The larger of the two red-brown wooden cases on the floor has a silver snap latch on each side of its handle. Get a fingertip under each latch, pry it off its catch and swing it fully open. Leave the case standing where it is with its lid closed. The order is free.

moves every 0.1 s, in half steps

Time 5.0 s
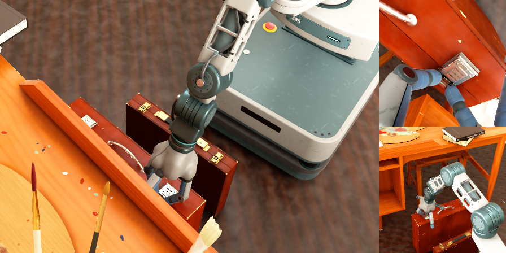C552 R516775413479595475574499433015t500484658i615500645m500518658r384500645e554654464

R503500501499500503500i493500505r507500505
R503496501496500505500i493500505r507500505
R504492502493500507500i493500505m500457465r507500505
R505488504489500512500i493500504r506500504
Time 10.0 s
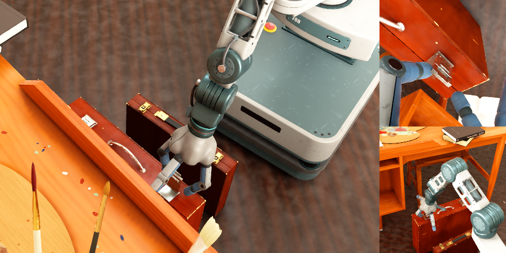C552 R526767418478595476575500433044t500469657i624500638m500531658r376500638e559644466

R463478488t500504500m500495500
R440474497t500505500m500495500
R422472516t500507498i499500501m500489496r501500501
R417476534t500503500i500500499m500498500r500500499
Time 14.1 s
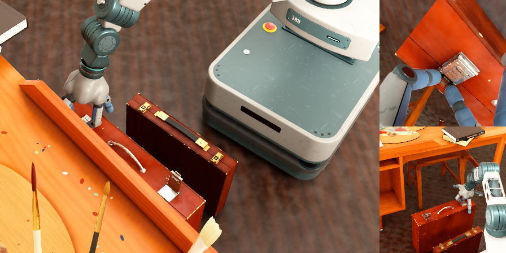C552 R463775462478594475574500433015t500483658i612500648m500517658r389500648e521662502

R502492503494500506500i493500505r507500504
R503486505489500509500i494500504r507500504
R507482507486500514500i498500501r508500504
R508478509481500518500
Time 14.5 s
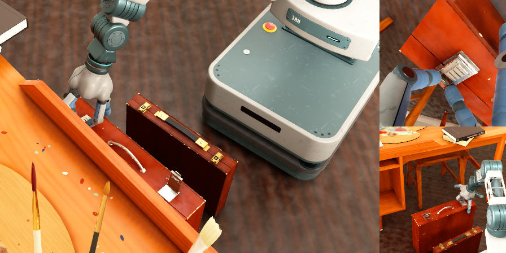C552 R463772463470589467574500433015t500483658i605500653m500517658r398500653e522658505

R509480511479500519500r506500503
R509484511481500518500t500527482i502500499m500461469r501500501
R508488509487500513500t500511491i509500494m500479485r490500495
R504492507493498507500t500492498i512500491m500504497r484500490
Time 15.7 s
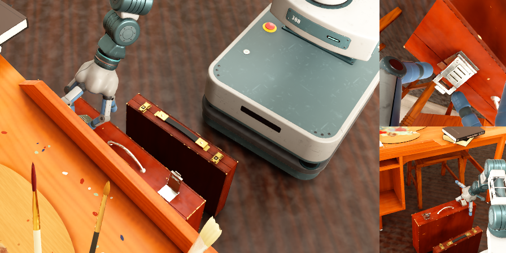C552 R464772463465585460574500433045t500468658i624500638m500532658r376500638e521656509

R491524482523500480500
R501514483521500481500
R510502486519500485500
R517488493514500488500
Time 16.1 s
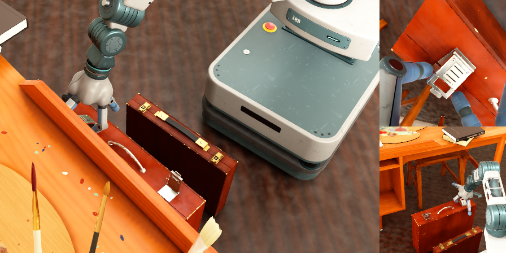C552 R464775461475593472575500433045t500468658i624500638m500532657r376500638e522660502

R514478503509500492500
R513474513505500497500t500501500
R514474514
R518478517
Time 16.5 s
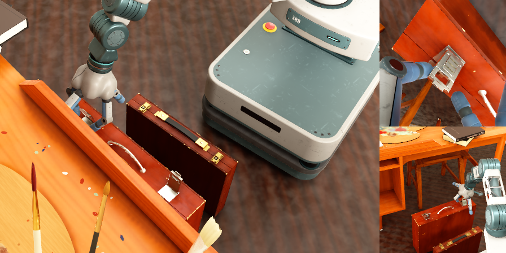C552 R468769463478594476575500433045t500468658i624500638m500532657r376500638e524655502

R518480519t500501499
R518488519
R515492519
R511496512
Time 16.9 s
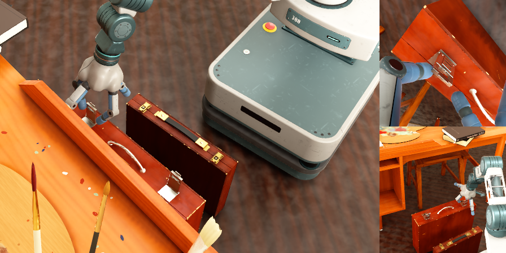C552 R471767467478594476575500433044t500469657i624500638m500532657r376500638e525650504

R506498508
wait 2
Rt500500501
hold
Rt500499501
R496494498
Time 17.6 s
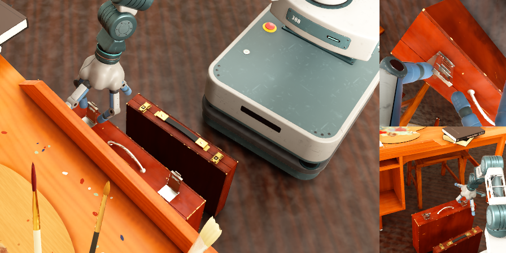C552 R472767468478595476575500433044t500469658i624500638m500532657r376500638e525649505

R486482493
R477458491t500489499m500511500
R477432494t500477499m500523500
R486410504t500468500m500533500
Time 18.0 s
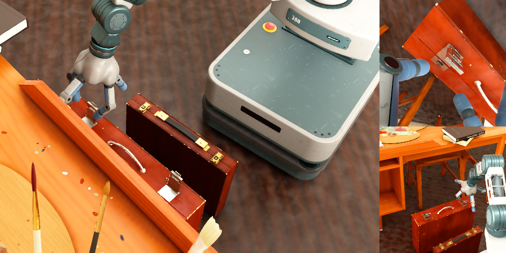C552 R468759466478595476575500433065t500457658i624500638m500541658r376500638e527645506

R501400516t500464500m500537500
R517404525t500463500m500539500
R526418528
R525436527t500485499m500519499
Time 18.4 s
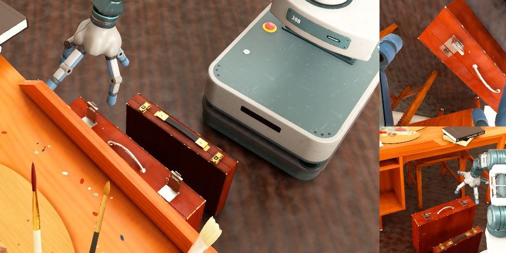C552 R470739471477594476574501433154t500412658i624500638m500585659r376500638e535632512

R520456523m500508499
R513476513
R506490506
hold
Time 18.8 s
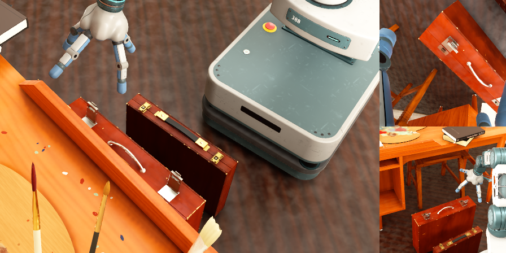C552 R473733474478594476575500433161t500407658i624500638m500593658r376500638e539627515

hold
hold
hold
hold
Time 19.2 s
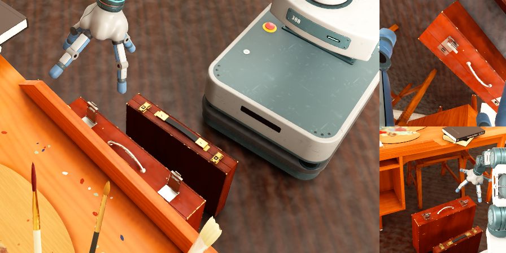C552 R473733474478595476575500433161t500407658i624500638m500593658r376500638e539627515

hold
hold
hold
hold
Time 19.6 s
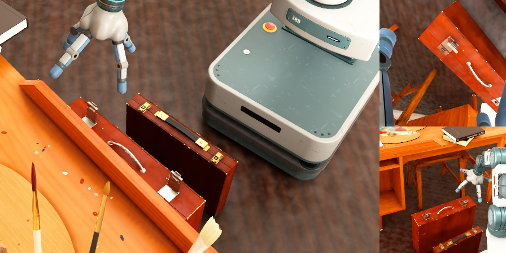C552 R473733474478595476575500433161t500407658i624500638m500593658r376500638e539627515

done
